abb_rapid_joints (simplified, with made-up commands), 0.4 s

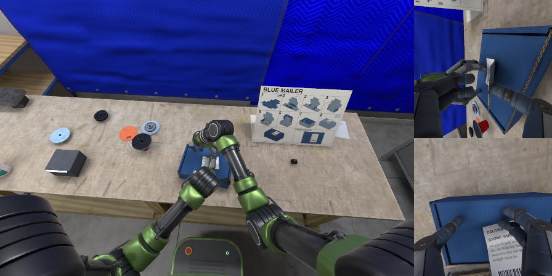R joints -25 14 88 31 -77 120, 532 39 997, 9 -2 -100, -14 -99 1, 66, tips 0 -45 145, 12 43 147, -12 34 146. L joints -42 -12 117 -9 -93 34, 447 2 1041, 82 -9 -56, -56 6 -83, 23, tips 0 19 127, 12 -21 131, -12 -21 130. Torso joints 800. Base. Head 3 57. Camera 97 3 1792, 54 3 -84, 5 -100 0
T_ROB_R: MoveAbsJ [-24.6,13.6,88.2,31.0,-76.6,120.1], v10, fine, tool0;
T_ROB_R: g_MoveTo 66.2;
T_ROB_R: Set_thumb [0.0,-44.7,145.4];
T_ROB_R: Set_index [11.5,42.9,146.6];
T_ROB_R: Set_middle [-11.5,34.3,145.8];
T_ROB_L: MoveAbsJ [-42.0,-11.6,117.4,-9.1,-92.6,34.0], v10, fine, tool0;
T_ROB_L: g_MoveTo 22.8;
T_ROB_L: Set_thumb [0.0,19.2,126.9];
T_ROB_L: Set_index [11.5,-20.8,130.9];
T_ROB_L: Set_middle [-11.5,-20.6,130.2];
Set_torso [799.9];
Set_base [0.0,0.0,0.0];
Set_head [2.9,57.3];

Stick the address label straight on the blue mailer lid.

T_ROB_R: MoveAbsJ [-24.7,13.3,86.2,30.4,-75.0,119.4], v30, fine, tool0;
T_ROB_R: g_MoveTo 73.7;
T_ROB_R: Set_thumb [0.0,-45.8,146.5];
T_ROB_R: Set_index [11.5,43.9,146.7];
T_ROB_R: Set_middle [-11.5,47.3,148.8];
T_ROB_L: MoveAbsJ [-41.7,-11.4,117.3,-8.9,-93.0,33.8], v10, fine, tool0;
T_ROB_L: g_MoveTo 23.4;
T_ROB_L: Set_thumb [0.0,19.6,127.4];
T_ROB_L: Set_index [11.5,-21.1,131.0];
T_ROB_L: Set_middle [-11.5,-20.7,130.1];
Set_torso [798.8];
Set_base [0.0,-0.2,0.0];
